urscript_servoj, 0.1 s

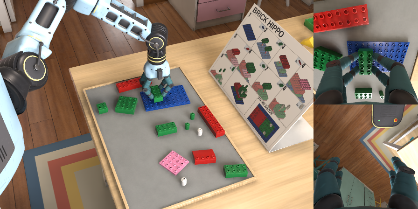R joints -14 132 28 98 132 -92 -66, 412 -322 347, 0 0 -100, 0 100 0, 112, tips 19 -66 131, 19 66 131, -19 66 131, -19 -66 131. L joints 31 112 -65 97 -72 59 18, 270 595 50, -1 -1 -100, 83 56 -1, 24, tips 19 20 130, 19 -21 131, -19 -21 131, -19 20 131. Torso joints 580. Base. Camera 584 -305 913, -23 68 -70, 94 33 0
servoj([-0.2437, 2.3120, 0.4894, 1.7036, 2.3047, -1.6135, -1.1465]) # right
rq_move(0) # right
set_thumb([0.019, -0.066, 0.131]) # right
set_index([0.019, 0.066, 0.131]) # right
set_middle([-0.019, 0.066, 0.131]) # right
set_ring([-0.019, -0.066, 0.131]) # right
servoj([0.5466, 1.9553, -1.1403, 1.6905, -1.2580, 1.0235, 0.3171]) # left
rq_move(200) # left
set_thumb([0.019, 0.020, 0.130]) # left
set_index([0.019, -0.021, 0.131]) # left
set_middle([-0.019, -0.021, 0.131]) # left
set_ring([-0.019, 0.020, 0.131]) # left
set_torso([0.580])
set_base([0.000, 0.000, 0.0000])

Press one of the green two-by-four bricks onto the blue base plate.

servoj([0.5486, 1.9509, -1.1537, 1.6932, -1.2522, 1.0096, 0.2977]) # left
rq_move(233) # left
set_thumb([0.019, -0.009, 0.116]) # left
set_index([0.019, 0.023, 0.101]) # left
set_middle([-0.019, 0.022, 0.103]) # left
set_ring([-0.019, -0.022, 0.103]) # left
set_base([0.000, 0.000, -0.0001])
